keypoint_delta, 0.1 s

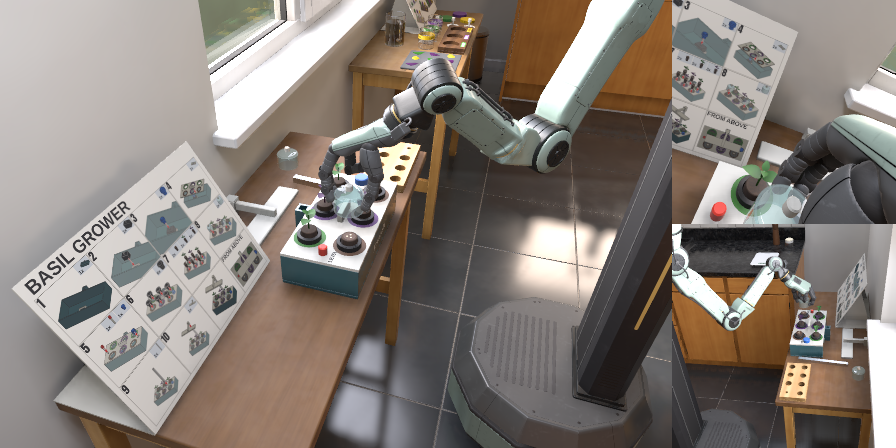R 21 548 812, -11 98 -17, -86 -1 52, 50, tips 19 20 149, 31 89 150, 8 90 150, -13 52 68. Base. Camera 730, 0 60 80, 100 1 0

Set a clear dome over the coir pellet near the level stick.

R502530488491499506514500487t501511499i499495499m500494499r500500500 B500500500
